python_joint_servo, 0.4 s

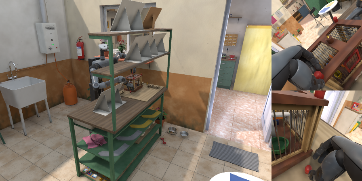R joints 33 39 -41 113 52 -64 33, 538 -6 968, -19 29 -94, 84 54 0, 28, tips 17 25 123, 26 70 125, 6 70 124, -13 40 67. L joints 105 134 -102 139 -85 52 -166, 394 278 1132, 2 -3 -100, -98 21 -3, 25, tips 16 -26 124, 25 -67 124, 6 -68 125, -13 -41 66. Torso joints 711. Base. Camera 1816 -1952 1857, -49 80 -36, 85 52 0
right.servo_j([0.569, 0.678, -0.723, 1.980, 0.905, -1.115, 0.569])
right.gripper.move(0.028)
right.move_thumb(0.017, 0.025, 0.123)
right.move_index(0.026, 0.070, 0.125)
right.move_middle(0.006, 0.070, 0.124)
right.move_ring(-0.013, 0.040, 0.067)
left.servo_j([1.837, 2.343, -1.779, 2.421, -1.481, 0.902, -2.896])
left.gripper.move(0.025)
left.move_thumb(0.016, -0.026, 0.124)
left.move_index(0.025, -0.067, 0.124)
left.move_middle(0.006, -0.068, 0.125)
left.move_ring(-0.013, -0.041, 0.066)
torso.move(0.711)
base.move(0.000, 0.000, 0.000)

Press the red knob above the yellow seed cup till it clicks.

right.move_thumb(0.017, 0.024, 0.123)
right.move_index(0.025, 0.069, 0.125)
left.servo_j([1.850, 2.319, -1.742, 2.403, -1.456, 0.953, -2.887])
left.gripper.move(0.013)
left.move_thumb(0.016, -0.032, 0.124)
left.move_index(0.025, -0.062, 0.125)
left.move_middle(0.006, -0.061, 0.125)
